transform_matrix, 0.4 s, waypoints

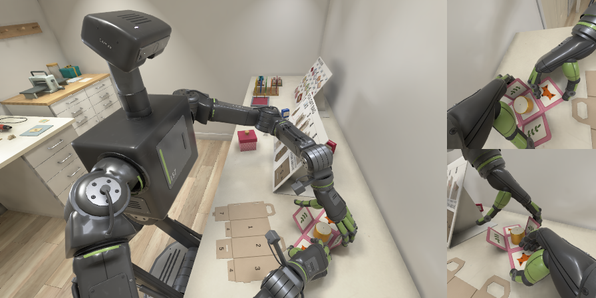R 472 -41 22, -9 68 -73, 92 33 20, 52, tips 16 14 124, 21 80 125, 4 80 125, -13 86 122, -27 83 109. L 512 18 65, -19 11 -98, -81 55 22, 96, tips 15 36 107, 21 -130 107, 4 -130 108, -12 -131 105, -31 -125 83. Base. Camera 359 -408 641, -24 77 -59, 97 24 -7
right matrix: -0.382 0.920 -0.086 0.472 0.653 0.335 0.679 -0.041 0.654 0.203 -0.729 0.022; gripper: 0.052; thumb: 0.016 0.014 0.124; index: 0.021 0.080 0.125; middle: 0.004 0.080 0.125; ring: -0.013 0.086 0.122; little: -0.027 0.083 0.109
left matrix: -0.557 -0.809 -0.190 0.512 -0.830 0.546 0.112 0.018 0.013 0.220 -0.975 0.065; gripper: 0.096; thumb: 0.015 0.036 0.107; index: 0.021 -0.130 0.107; middle: 0.004 -0.130 0.108; ring: -0.012 -0.131 0.105; little: -0.031 -0.125 0.083
base: 0.000 0.000 0.000

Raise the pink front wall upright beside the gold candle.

right matrix: -0.371 0.923 -0.099 0.471 0.658 0.336 0.674 -0.041 0.656 0.185 -0.732 0.017; thumb: 0.015 0.013 0.125; index: 0.021 0.081 0.125; middle: 0.004 0.081 0.125; ring: -0.014 0.080 0.122; little: -0.027 0.084 0.109
left matrix: -0.559 -0.829 -0.006 0.507 -0.829 0.560 -0.013 0.022 0.014 -0.002 -1.000 0.051; ring: -0.012 -0.131 0.104; little: -0.031 -0.125 0.084
